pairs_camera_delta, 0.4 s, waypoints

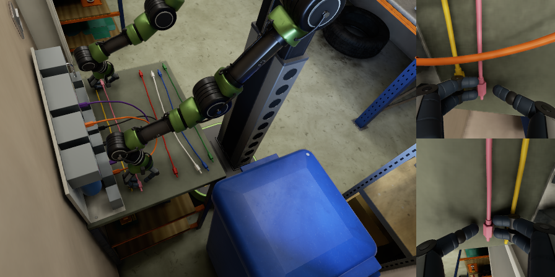R -488 -249 1361, -31 38 87, -84 32 -44, 21, tips 0 -19 129, 12 19 130, -12 19 131. L -260 172 1130, -14 71 69, 92 -17 36, 21, tips 0 20 130, 12 -19 130, -12 -19 131. Base. Camera 1084, 14 -52 -84

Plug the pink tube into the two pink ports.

R: position x=+0 y=+1 z=+1 grip=+1 thumb thumb_x=+0 thumb_y=-1 thumb_z=+1 index index_x=+0 index_y=+0 index_z=+0 middle middle_x=+0 middle_y=+0 middle_z=+0 | L: position x=+8 y=+1 z=+7 rotation rx=+0.1 ry=+0.0 rz=+0.0 grip=+1 thumb thumb_x=+0 thumb_y=+0 thumb_z=+0 index index_x=+0 index_y=+0 index_z=+0 middle middle_x=+0 middle_y=-1 middle_z=+0 | base forward=+0 left=+0 turn_left=+0.0
